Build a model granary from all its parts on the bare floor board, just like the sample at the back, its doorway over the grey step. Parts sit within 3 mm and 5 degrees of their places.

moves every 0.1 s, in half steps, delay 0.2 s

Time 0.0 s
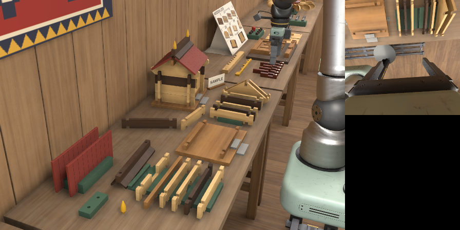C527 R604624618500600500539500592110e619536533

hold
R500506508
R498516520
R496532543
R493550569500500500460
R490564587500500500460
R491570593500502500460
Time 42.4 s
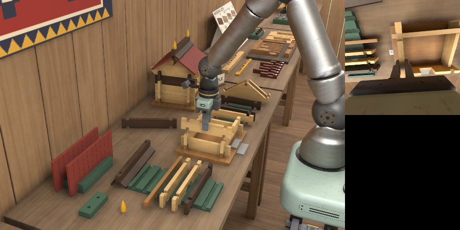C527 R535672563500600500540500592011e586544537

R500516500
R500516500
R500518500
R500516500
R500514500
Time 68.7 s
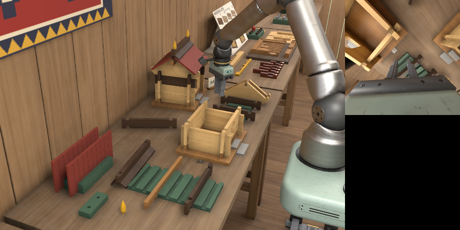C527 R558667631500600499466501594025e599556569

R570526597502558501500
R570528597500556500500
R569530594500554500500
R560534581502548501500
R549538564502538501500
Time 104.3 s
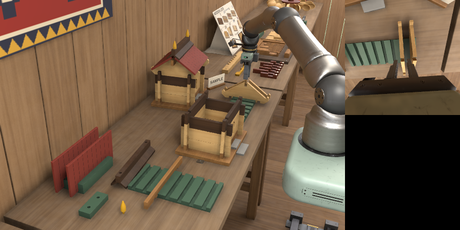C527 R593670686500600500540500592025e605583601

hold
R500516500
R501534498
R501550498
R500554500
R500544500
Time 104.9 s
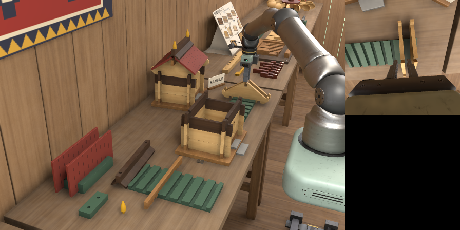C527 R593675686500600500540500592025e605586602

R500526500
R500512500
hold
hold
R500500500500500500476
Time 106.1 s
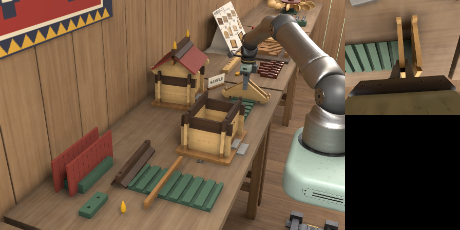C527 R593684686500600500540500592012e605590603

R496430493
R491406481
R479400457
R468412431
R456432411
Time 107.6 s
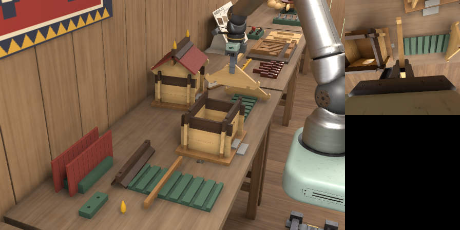C527 R563640623500600500540500592012e598534554

R447466394
R449464394
R451464393
R449466392500500500500
R449470394
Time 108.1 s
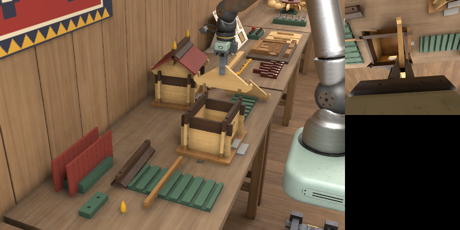C527 R549631593500600500540500592012e602526535

R449484392
R450504397
R461536423
R478560454
R489556480
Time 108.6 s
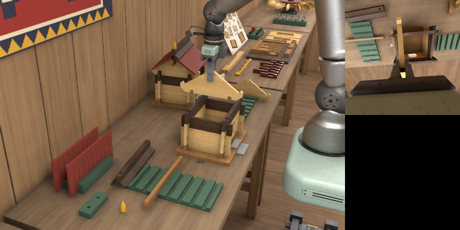C527 R537630566500600500540499592012e602524526

R496538493
R501520498
R502510501
hold
hold
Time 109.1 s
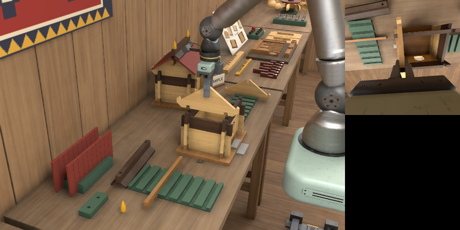C527 R535640563500600500540500592012e598525529

hold
R500510500
R502520501
R502520501
R502518501
R500516500
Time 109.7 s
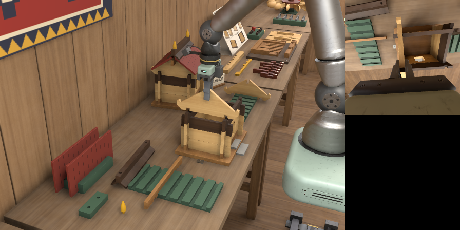C527 R536643563500600500540500592012e596526530

R500516500
R500516500
R500516500
R500510500
hold
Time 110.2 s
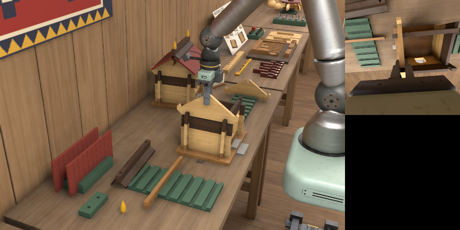C527 R535648563500600500540500592012e593527532

hold
hold
R500500500500500500512
hold
hold
hold
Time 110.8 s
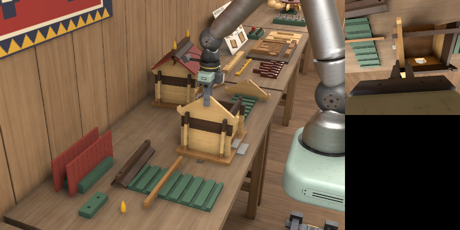C527 R536648563500600500540500592024e593527532

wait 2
R500484500
R499462502
R504432507
R511416520
R526436555
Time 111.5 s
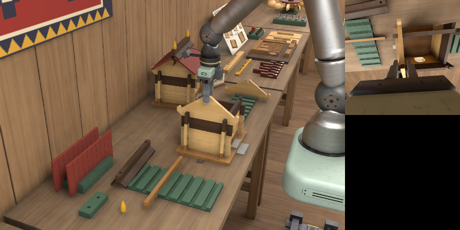C527 R536640564500600500540500592024e598525529

R541472590
R549506607
R551524608
R551532608
R549534607
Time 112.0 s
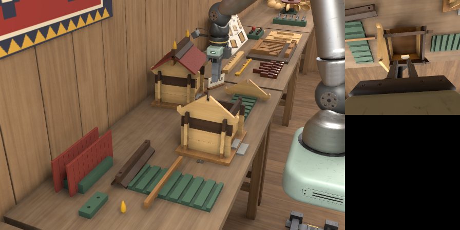C527 R547633587500600500540500592024e601525534

R549534607
R549534605
R551534606
R551532606
R549532607
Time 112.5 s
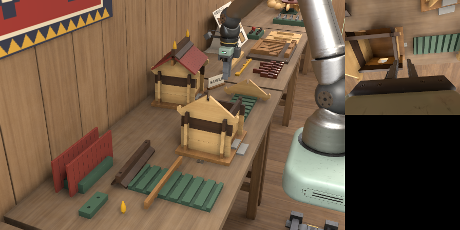C527 R559642614500600499540500592024e597531548

R549534607
R549534605
R551534608
R549532607
R549534607
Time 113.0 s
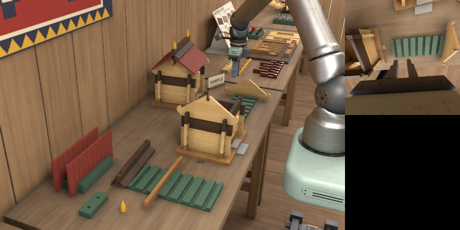C527 R574652646500600499540501592024e597546573

R549534605
R551534608
R549534607
R547534605
R542532593
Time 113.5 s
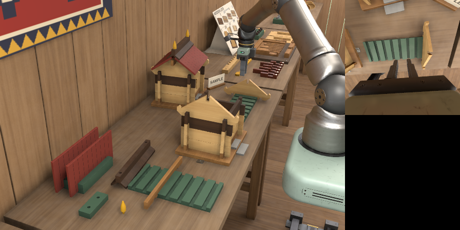C527 R588661676500600499540501592024e602569594

R536530579
R523526552
R511522528
R503512513
R500508506
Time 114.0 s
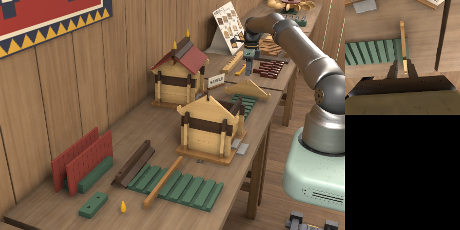C527 R596669694500600500540500592024e608598605

hold
hold
hold
R500518500
R500536500
R500550500
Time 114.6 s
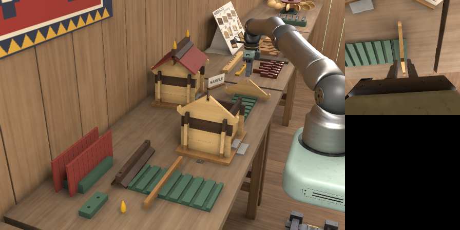C527 R596670695500600500540500592024e608600606

R500554500
R500546500
R499528502
R500512500
hold
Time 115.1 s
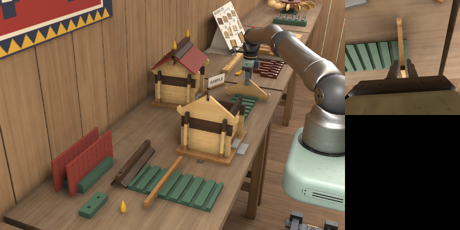C527 R596683695500600500540500592024e608607607

hold
R499498502500500500476
hold
hold
hold
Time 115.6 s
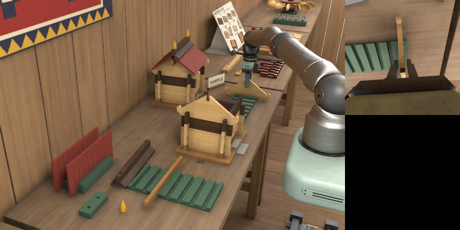C527 R596684695500600500540500592020e608608607

hold
hold
R500482500
R499460496
R489430478
R478414454
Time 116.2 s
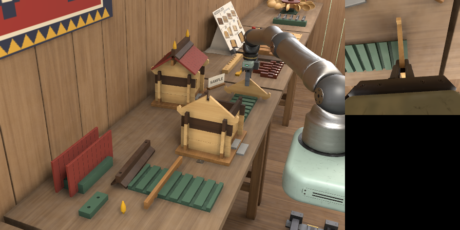C527 R596679695500600500540500592012e608604607

R462416427
R454434404
R451448393
R450456390
R448460390
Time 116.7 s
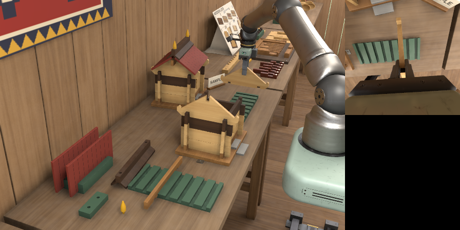C527 R586660674500600501540499592012e602566591

R446462389
R446460389
R448460390
R448460390
R446460389
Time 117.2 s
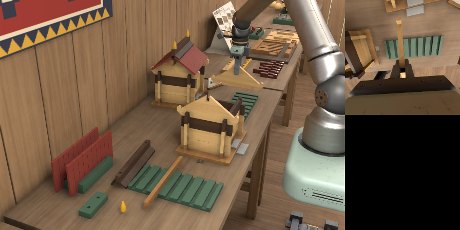C527 R572649643500600501540499592012e597543569

R446462389
R447464392
R451470401
R457480415
R471496442
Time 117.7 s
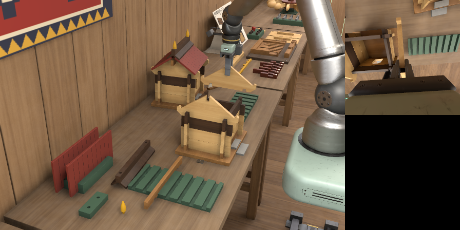C527 R558639613500600501540499592012e598531548

R484508468
R493510488
R497508495
hold
hold
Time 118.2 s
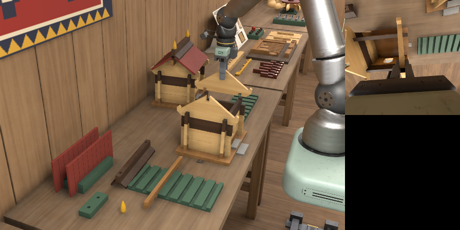C527 R553639604500600500540500592012e597529544

hold
R499510502
R499520502
R500522500
R501518498
R500516500
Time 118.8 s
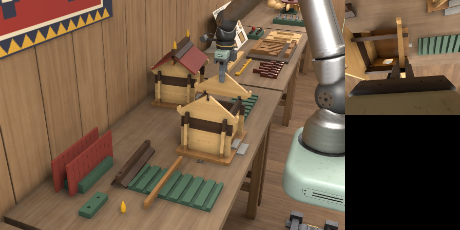C527 R553643604500600500540500592012e596530546

R500516500
R500516500
R500516500
R500510500
hold
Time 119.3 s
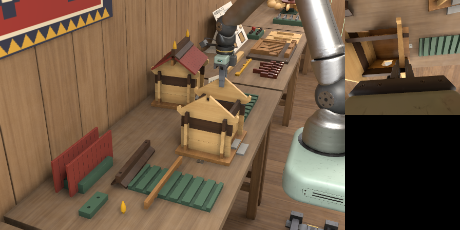C527 R553648604500600500540500592012e594532548

hold
R500502500500500500512
hold
R500500500
hold
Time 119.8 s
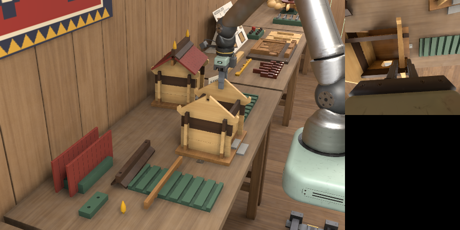C527 R553648604500600500540500592024e594532548

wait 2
R500486500
R500468500
R500448500
R500438500
R500448500
R500466500
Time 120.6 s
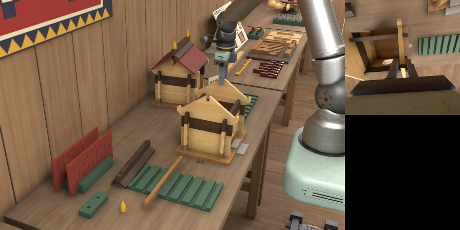C527 R553640604500600500540500592024e598529544

R500486500
hold
hold
B500501500
B500508500
B500520500
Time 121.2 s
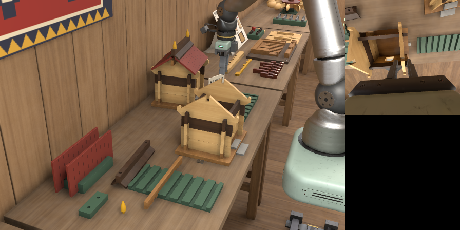C527 R553633604500600500540500592024e599528542

B501534500
B501546500
B500554500
R501498498 B500558499
B501559499
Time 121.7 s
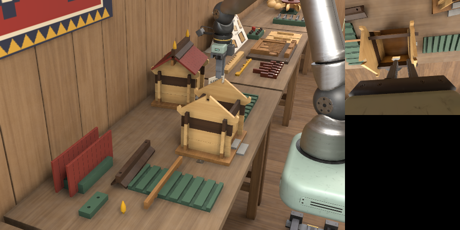C527 R546634589500600500540500592024e591528524

B501555500
B500548500
B500538500
B501525500
B501511500
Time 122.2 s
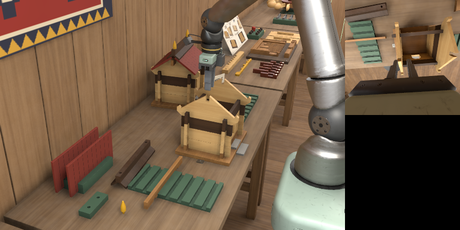C527 R536633563500600500540500592024e582528501

hold
hold
hold
hold
hold
